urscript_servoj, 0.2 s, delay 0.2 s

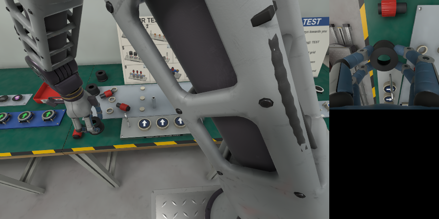R joints -53 32 106 0 41 51, 621 428 89, 0 0 -100, 100 3 0, 37, tips 19 -26 146, 18 26 146, -18 27 146, -18 -26 146. Torso joints 384. Base. Head -4 51. Camera 298 185 546, 63 -4 -78, -7 -100 0
servoj([-0.9170, 0.5656, 1.8549, -0.0037, 0.7186, 0.8918])
rq_move(181)
set_thumb([0.019, -0.026, 0.146])
set_index([0.018, 0.026, 0.146])
set_middle([-0.018, 0.027, 0.146])
set_ring([-0.018, -0.026, 0.146])
set_torso([0.384])
set_base([0.000, 0.000, 0.0000])
set_head([-0.0662, 0.8873])

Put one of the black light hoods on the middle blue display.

servoj([-0.8141, 0.3775, 1.9724, -0.0037, 0.7936, 0.8694])
rq_move(212)
set_thumb([0.019, -0.013, 0.142])
set_index([0.018, 0.008, 0.140])
set_middle([-0.018, 0.008, 0.140])
set_ring([-0.018, -0.007, 0.140])
set_base([0.000, 0.000, 0.0003])
